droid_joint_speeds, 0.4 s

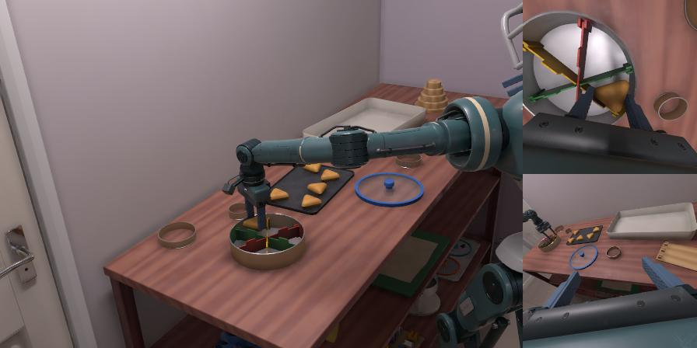R joints 51 59 -32 120 -75 59 -14, 444 -132 269, 32 83 -45, 91 -40 -9, 110. L joints 63 105 -83 67 -76 75 70, 207 736 61, 0 0 -100, 94 33 0, 54. Torso joints 396. Base. Camera -1124 879 864, 89 -11 -44, -16 -98 -7

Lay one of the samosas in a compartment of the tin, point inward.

[0.00, 0.00, 0.00, 0.00, 0.00, 0.00, 0.00, 0.00, -0.04, -0.06, -0.15, -0.04, 0.09, -0.17, -0.03, 0.51, 0.000, 0.000, 0.000, 0.000]
